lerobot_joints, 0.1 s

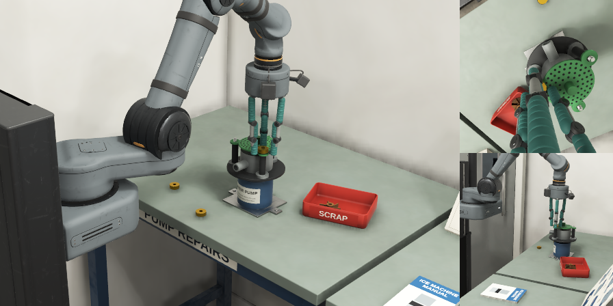R joints 28 -34 25 101 -17 64 154, 557 -35 177, -1 1 -100, -24 97 1, 36. Torso joints 819. Base. Camera -686 -1116 912, 66 63 -42, 70 -72 2
{"j1.pos": 28.2, "j2.pos": -34.2, "j3.pos": 25.2, "j4.pos": 100.9, "j5.pos": -16.8, "j6.pos": 63.5, "j7.pos": 154.4, "grip.pos": 28, "t1.pos": 819.2, "forward.pos": 0.0, "left.pos": 0.0, "turn_left.pos": 0.0}

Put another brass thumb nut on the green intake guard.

{"j1.pos": 27.7, "j2.pos": -33.5, "j3.pos": 23.5, "j4.pos": 99.4, "j5.pos": -18.1, "j6.pos": 67.5, "j7.pos": 153.0, "grip.pos": 28, "t1.pos": 819.3, "forward.pos": 0.0, "left.pos": 0.1, "turn_left.pos": 0.0}
